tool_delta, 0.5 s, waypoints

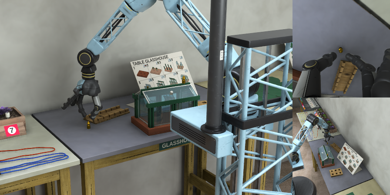R -276 719 1986, -5 100 3, -84 -6 54, 26, tips 0 -26 176, 30 125 157, 0 23 178, -30 125 157. Base. Camera 792, 0 31 95, 100 1 0

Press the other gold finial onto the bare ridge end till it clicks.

R500497543500500500501t500500500i500500500m500501500r500499500 B500500500
